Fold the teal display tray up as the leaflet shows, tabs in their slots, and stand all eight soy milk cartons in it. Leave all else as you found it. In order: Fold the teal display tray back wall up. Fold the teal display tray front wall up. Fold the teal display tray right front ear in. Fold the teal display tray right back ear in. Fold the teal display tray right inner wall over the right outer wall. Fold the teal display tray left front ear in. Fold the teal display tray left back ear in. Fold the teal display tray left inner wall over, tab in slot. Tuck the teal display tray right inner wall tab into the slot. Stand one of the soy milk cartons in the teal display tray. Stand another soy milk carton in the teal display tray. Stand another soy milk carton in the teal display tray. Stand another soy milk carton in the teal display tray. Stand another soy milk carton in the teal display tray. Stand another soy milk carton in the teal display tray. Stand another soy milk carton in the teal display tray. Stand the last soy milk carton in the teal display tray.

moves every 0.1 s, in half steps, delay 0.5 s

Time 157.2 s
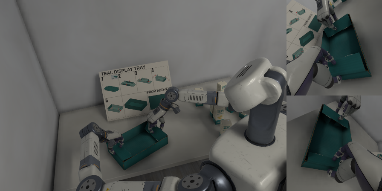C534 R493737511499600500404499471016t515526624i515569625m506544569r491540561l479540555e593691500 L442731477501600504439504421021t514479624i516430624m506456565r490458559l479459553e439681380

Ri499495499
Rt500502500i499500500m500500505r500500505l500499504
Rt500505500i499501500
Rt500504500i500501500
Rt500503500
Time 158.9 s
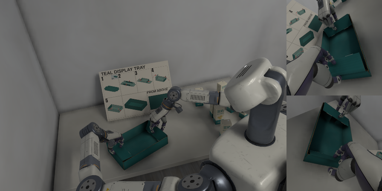C534 R495737513499600500404499471016t515531624i515580626m506544574r491540566l479539560e595692500 L442731477501600504439504421021t514479624i516430624m506456565r490458559l479459553e439681380

Rt500502500m500500499
Ri500493500r500500499
Rm500500499
hold
Rt500501500i501493499l501500500
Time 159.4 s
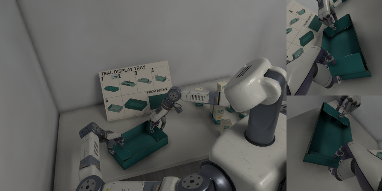C534 R495737513499600500404499471010t515535623i515576625m506544571r490541563l478540557e595692500 L442731477501600504439504421021t514479624i516430624m506456565r490458559l479459553e439681380

hold
hold
hold
hold
hold
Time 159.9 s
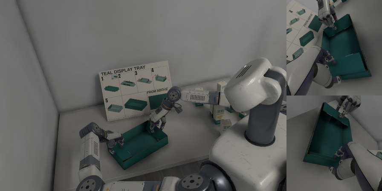C534 R495737513499600500404499471007t516537623i515575626m506544570r490541562l479540556e595692500 L442731477501600504439504421021t514479624i516430624m506456565r490458559l479459553e439681380

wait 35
R499512507
R499518507
R499524507
R498528505
R499532507
R501536506t500502499i500494499
R501542506
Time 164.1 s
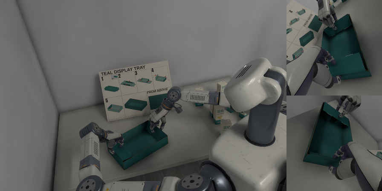C534 R495738513499600500404499471007t516537623i515574625m506544569r490541562l479540556e595692500 L442731477501600504439504421021t514479624i516430624m506456565r490458559l479459553e439681380

R501546506 Lt502494499i500502501m500500501l500501501
R502552505t500501500
R502558505t500503500i501496500 Lt502495499r500500501
R502562505t501504499i501495499m500499505r500500499l500500499 Li500501501m500500501
R505566506t501507498i501494499m500499505 Lt502496500r500501501l501500501
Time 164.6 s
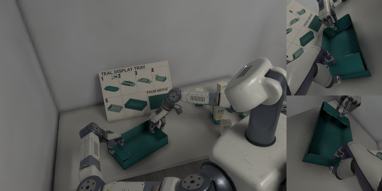C534 R494739513497600501404498471004t516538622i515570625m507544566r490541562l479540556e595693499 L442731477501600504439504421021t514478624i516429624m506456565r490458559l479459553e439681380

R507564506t501510498i500494499r500501499l500500499 Lm500500501
Rt501511497i500494499m500499505r500501499l500500499 Lt502495499i501502500
Rt502513496i501494498r500500498
Rt503514495i501495498m500499505r500500498l500500499 Lt502497500i501501501
Rt503515495i501494498m500499504l501501499 Lt502493499i501505501
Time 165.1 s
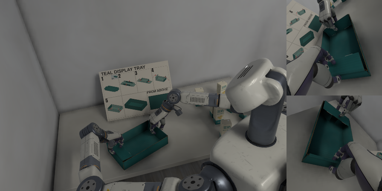C534 R493740513496600502404497471004t515536623i516565624m507545562r490541561l479540555e594694499 L442731477501600504439504421021t513478624i515428624m506456567r490458560l478460554e440682380

R508562507t503516494i501494498l501501498 Lt502488498i501510500
R508566507t503517494i501493498r500500499 Lt503485497i502513499m500500498r499499498l500499498
R510568507t503518493i501492497m500499503r500501499l500500499 Lt502487497i501511499m500500497
R510572508t503520493i501491497r500501498l500500499 Lt503490498i501509499r500499497
R510574508t503521492i501491497 Lt503493499i501506500m500499498r500499498l500499498
Ri501490497m500499503 Lt503495499i501504500l500500499
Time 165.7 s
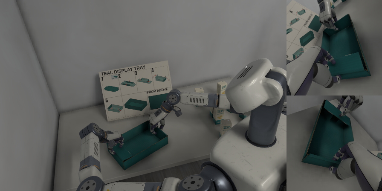C534 R493741513497600503404498471002t514536624i517560623m507546561r490542559l479541553e594694499 L442731477501600504439504421020t513477624i515428624m506456567r490459560l479460554e440682380

Ri501491497l500501499 Lt503497500i501503501m500500501r500500501l500501501
Rr500500499 Li501502501m500501503r500501502l501501502
Rm500499503 Li501503501r500501503l501501502
R512570508 Lm500500502l501500502
R513548509 Lt502498500i501502501m500500502
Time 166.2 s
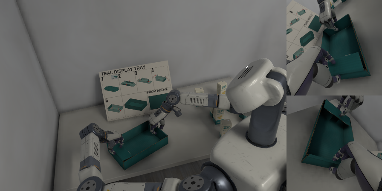C534 R493741513497600503404498471002t513535624i516558623m507546560r490543557l478541552e593694498 L443731477501600504439504421020t513477624i515427624m506455564r490457557l478458551e440682380

R513526509 Li501501501m500500502r500500502l500500502
R513510509 Lt502499500i500500501m500500502r500501502l500501502
R511502510e514492507 Lm500500502r500501502
R509500509t504522492i502486495 Lm500500502r500501502l500501501
R504506509t505519493i503484494 Lt501496499i499501500r500500501
R502518508 Li499501501
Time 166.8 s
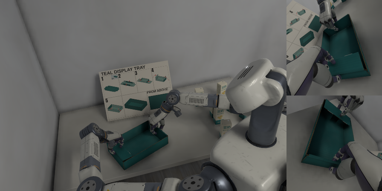C534 R493741512498600503404499471002t513536624i516559623m507546560r490543556l478542551e593693499 L442731477501600504439504421021t514477624i515428625m506456568r490458560l479459554e439682380

R499528507 Lt501495499m500500499r500499499l501499499
R501534506 Lt501491499i500505501m500500498r500499498
R498540505 Lt502487497i501509499m500500497r500500497l501499498
R498546505 Lt502488498m500500497r500500497l500500498
R498552505t504519492i501488496 Lt503490499i501507500m500500497l500500498
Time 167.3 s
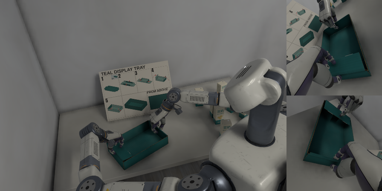C534 R495739513499600501404500471000t513543622i517559623m507546563r490543556l478542551e595692500 L443731477501600504439504421021t514479624i516429624m506456570r490459563l478461557e439682380

R500558504 Lt503492499i501506500m500500497r500499497l500500498
R500562504 Li501505500m500500497l500499498
R502562505 Lt502494499i500504500
R502562505 Lt502496499i500503500m500500501r499500500l500499500
Li500502501m500500502r499500502l500500502
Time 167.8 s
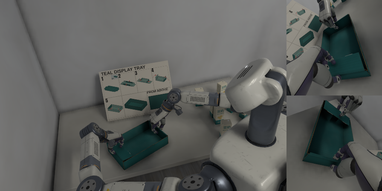C534 R494740513498600502404498471000t513541623i518556622m507546561r490543556l478542551e594693499 L443731477501600504439504421020t513477624i515429624m506456567r490459560l479460554e439682380

Li501503501m500500503
Lt503492499i502507500m500500501r500500501
R502560505 L492544502494500501500t503489498i502509499m500500499r500500499l501500499
R502556505 L489540501498500496500m500499498r500499498l500500498
R502552505 L488536499505500491500t503490498m500499497r500499498l500499498
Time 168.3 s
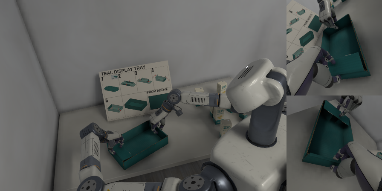C534 R494740513497600502404497471000t512540623i517555622m507546560r490543556l478542551e594693499 L443731477501600504439504421020t513477624i515428624m506456565r490458558l478459552e440682380

R502548505 L488530497513502485500r500499498
R502544505 L487522495520502480500i501510499
R502540505 L487514495524500476500t502490498i501512498l500500499
R502538505 L487508495528500474500t502492499i501511499
R502536505 L488504497532500474500t502495500i501505500
